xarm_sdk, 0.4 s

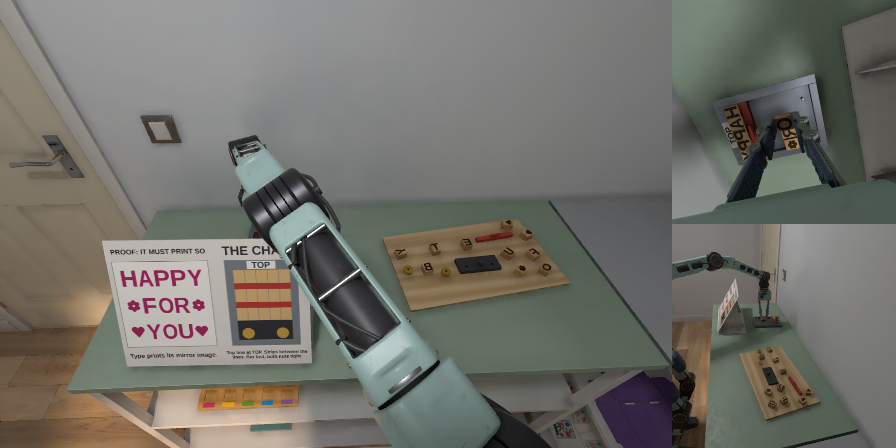R 649 296 877, 2 -6 -100, -100 5 -2, 29. Base. Camera 2 133 1567, 71 -2 -71, -3 -100 0
arm.set_servo_cartesian([649.1, 295.7, 876.9, -178.8, -3.5, -93.2])
arm.set_gripper_position(178)
base.move(0.0, 0.0, 0.0)

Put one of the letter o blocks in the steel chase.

arm.set_servo_cartesian([649.2, 297.5, 876.6, -179.3, -3.9, -93.7])
arm.set_gripper_position(138)
